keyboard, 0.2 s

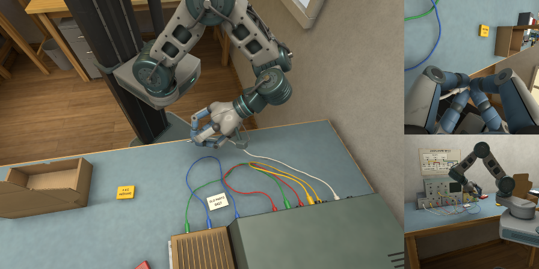R -24 498 298, -75 65 -15, -59 -54 60, 7, tips 0 -17 155, 9 0 151, 0 8 151, -17 0 155. Base. Camera 664, -1 85 53, 100 1 0

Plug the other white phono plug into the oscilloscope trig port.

> d28 s7 q8 x7
